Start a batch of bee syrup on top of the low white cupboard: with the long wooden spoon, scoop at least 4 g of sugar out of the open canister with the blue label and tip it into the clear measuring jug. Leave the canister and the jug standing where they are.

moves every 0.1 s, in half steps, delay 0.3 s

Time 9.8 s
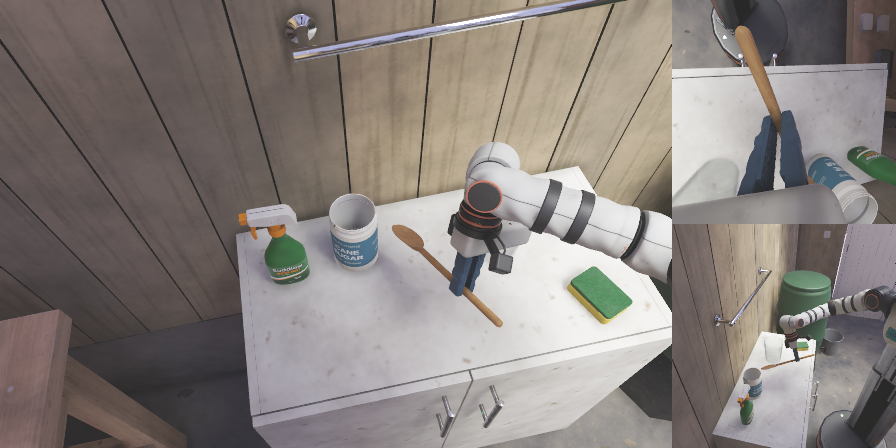C555 R536684344482590461411468466010e598631319

R491490503
hold
hold
hold
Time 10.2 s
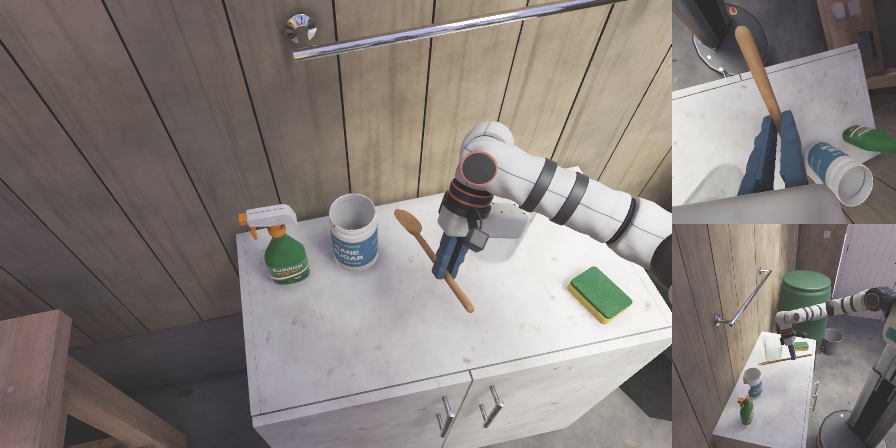C555 R530678347473587459407465486010e594630322

hold
R499500496
hold
R499498496
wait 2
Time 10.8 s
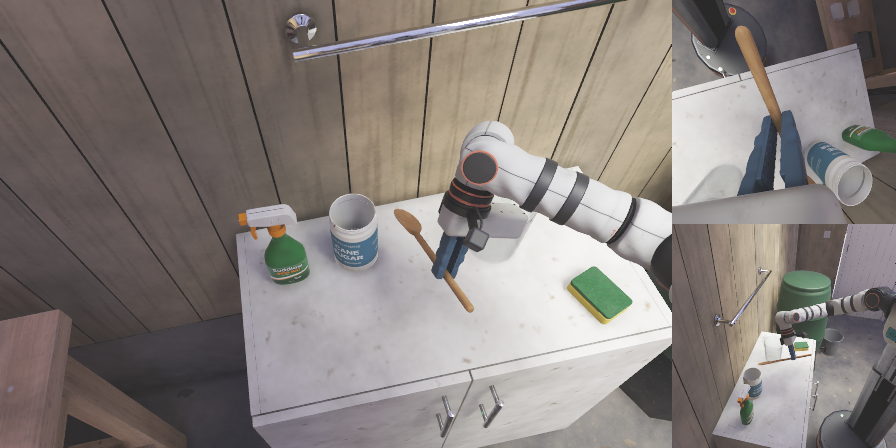C555 R530678347473587459407465486010e594630322

R478480509496514501500
R457460518490530504500
R448454521489534505500
R444454522487534507500
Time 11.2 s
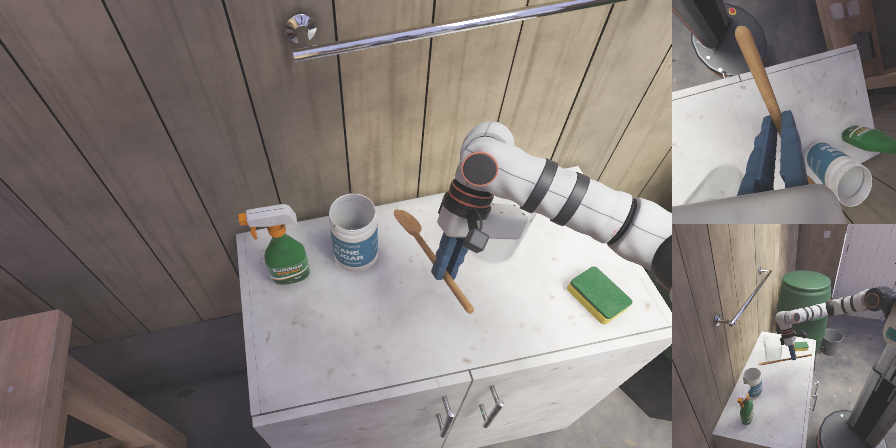C555 R529677347472587459407465487010e594630322

R443454524488534508500
R441454525490534507500
R440456524490536507500
R438458525490536507500
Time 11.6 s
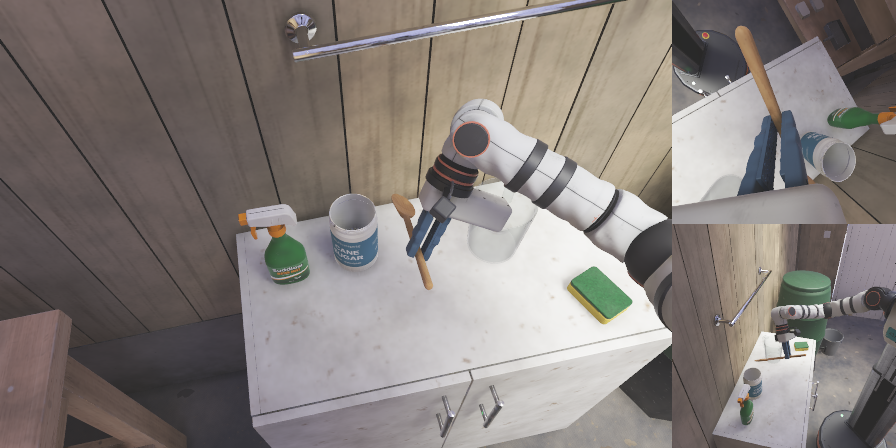C555 R517667352459582460409462515010e588631324

R438460525490534507500
R438462525491534505500
R440466526491536505500
R440468526491536508500
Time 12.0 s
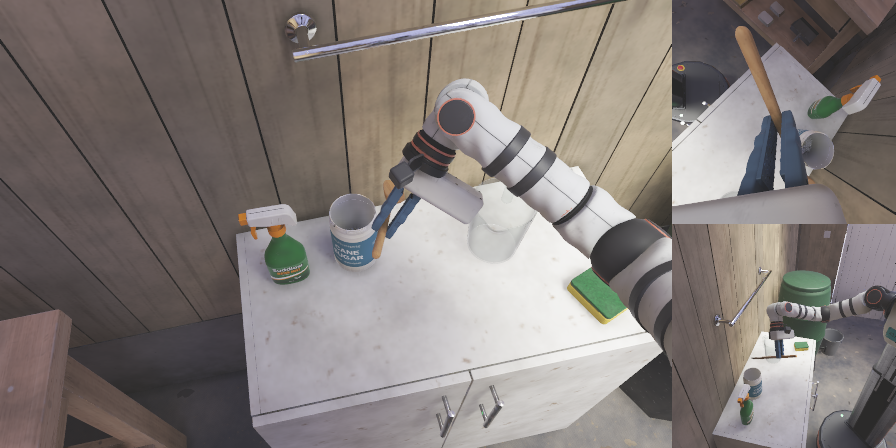C555 R504658358445577466418461542010e578631325

R444470525490534510500
R447472525488534508500
R448476527486534508500
R450478525486532508500
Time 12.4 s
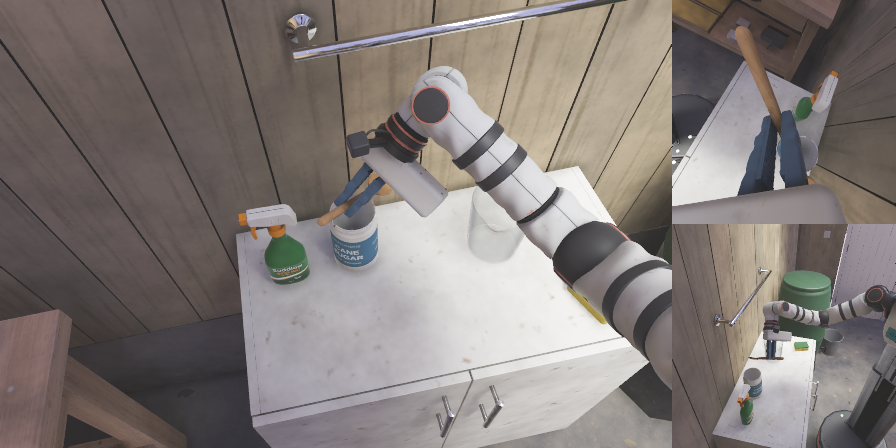C555 R491650364434571476435462565010e568632325

R451482524484532509500
R454486524483532508500
R457490524483530508500
R461492523481528509500
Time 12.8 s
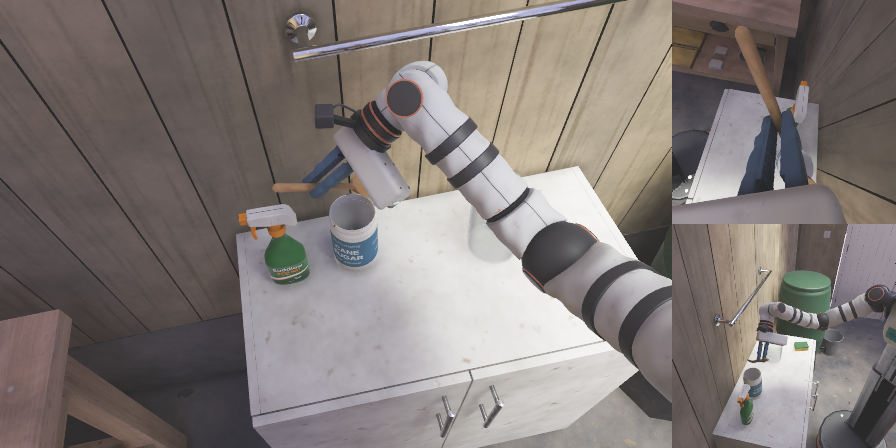C555 R480646370427566484453467582010e558630324

R471494516486522508500
R480498511490516504500
R490500504494508503500
hold
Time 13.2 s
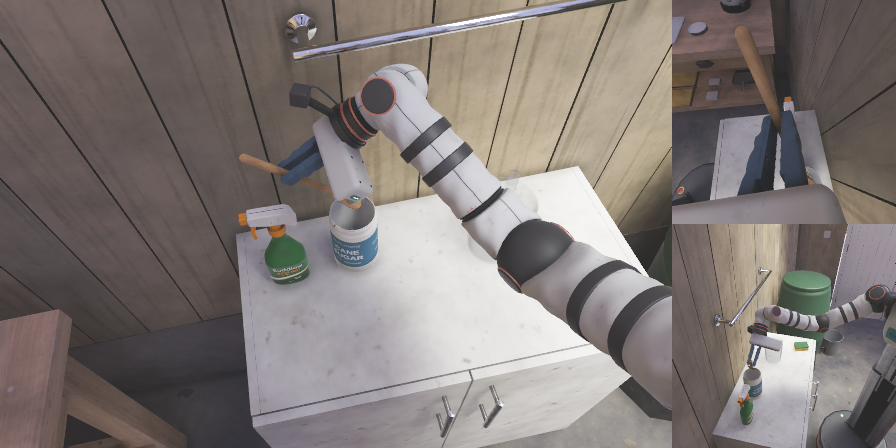C555 R470644376419559493476479595010e550628323

hold
hold
hold
hold
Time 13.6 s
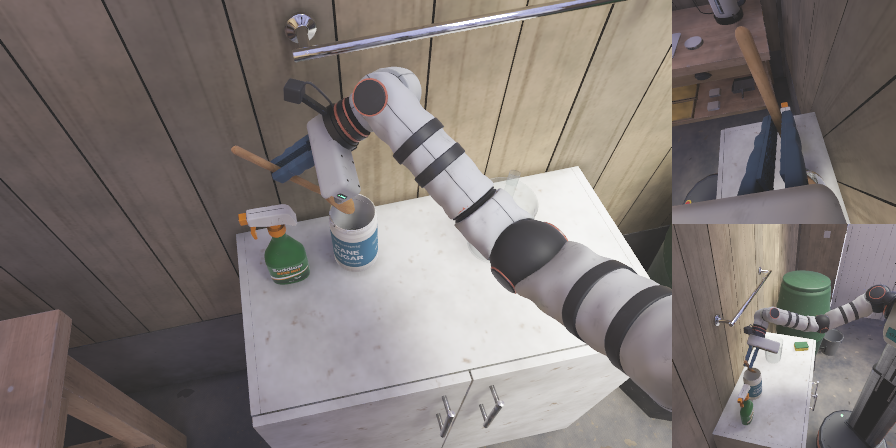C555 R467644377418557495482483597010e548627323

R502496496
hold
R503496497
hold
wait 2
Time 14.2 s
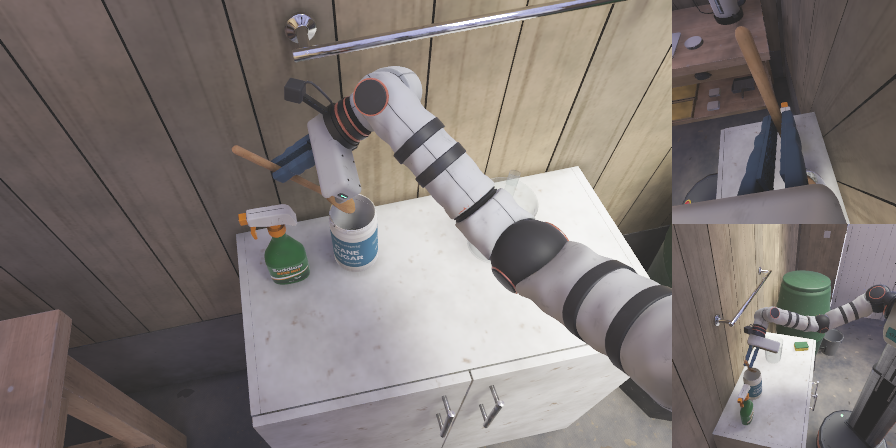C555 R468643377418557495482483597010e548627323

R503516503500506503500
R504536510498514504500
R512550519497520511500
R520556525495522518500
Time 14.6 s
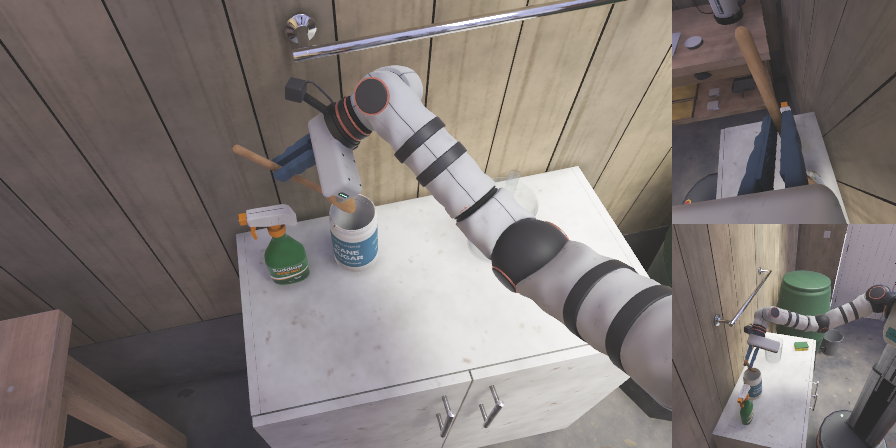C555 R468643378418557495482483597010e548627323

R530550526492520524500
R538538522492518529500
R543528517493514531500
R545524510493510531500
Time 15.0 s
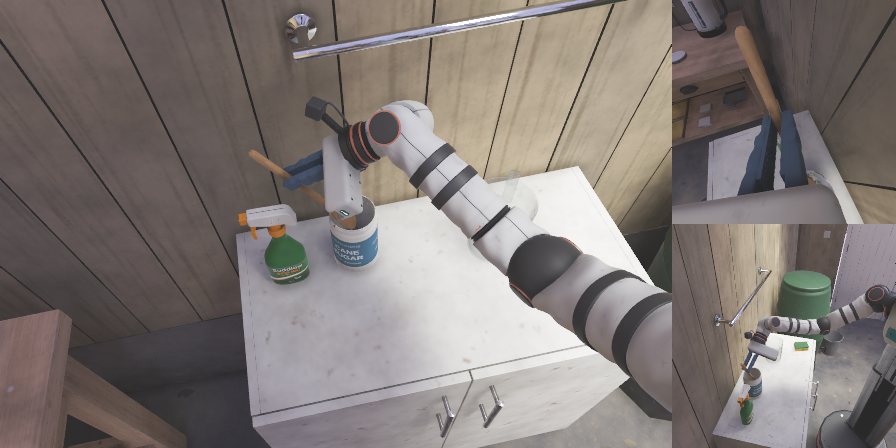C555 R471655383413548506498485599010e554633321

R537530507495506527500
R528538504497504520500
R518544502498502510500
R510546499
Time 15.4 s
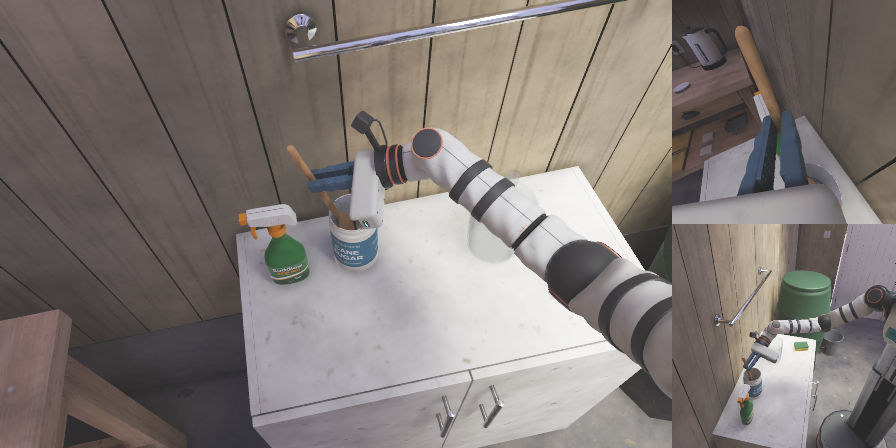C555 R480662387405528512511492599010e566637321

R509538497
R510528496500498494500
R506518495502496487500
R500510492503494480500
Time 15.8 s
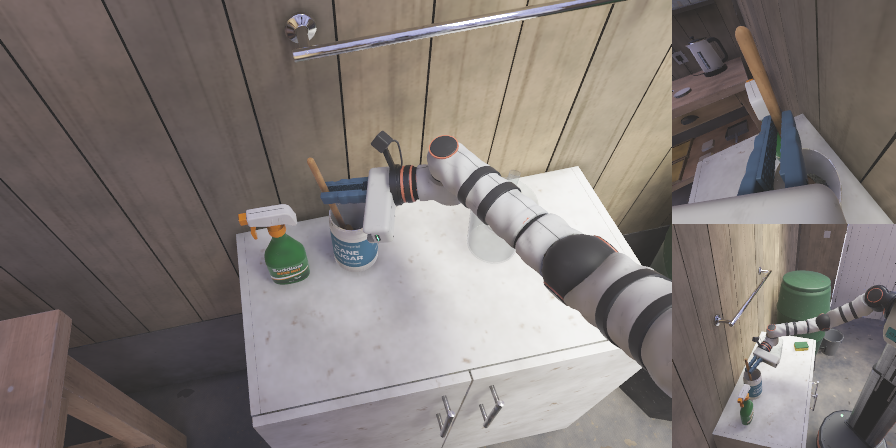C555 R483672388403521513513494599010e565635322

R495508491505494476500
R493510490505492476500
R492506488505490479500
R492502488505488482500
